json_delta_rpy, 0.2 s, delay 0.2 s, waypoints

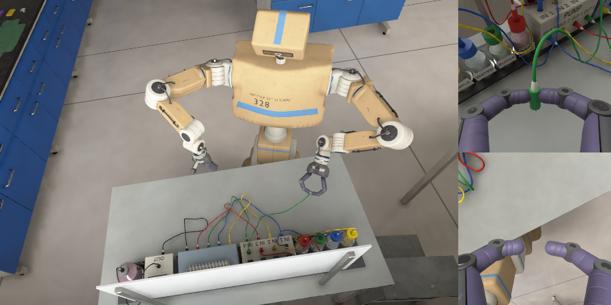R 331 -289 171, -14 4 -99, -24 -97 0, 23, tips 0 -20 130, 0 20 131. L 390 192 152, 74 -17 -65, -24 -97 -2, 6, tips 0 12 128, 0 -11 129. Base. Camera 966 57 1312, -53 -19 -83, -20 97 -9

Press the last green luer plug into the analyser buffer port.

{"right": {"position": {"x": 0.5, "y": -0.9, "z": -0.2}, "rotation": {"roll": 0.1, "pitch": 0.0, "yaw": 0.0}, "grip": 0.19, "thumb": {"thumb_x": 0.0, "thumb_y": -0.6, "thumb_z": 0.0}, "index": {"index_x": 0.0, "index_y": 0.8, "index_z": -0.6}}, "left": {"position": {"x": 11.3, "y": 2.4, "z": 6.1}, "rotation": {"roll": -0.4, "pitch": -3.5, "yaw": 3.0}, "grip": 0.00, "thumb": {"thumb_x": 0.0, "thumb_y": -17.7, "thumb_z": -12.1}, "index": {"index_x": 0.0, "index_y": 26.8, "index_z": -19.8}}, "base": {"forward": 0.1, "left": 0.5, "turn_left": -0.1}}
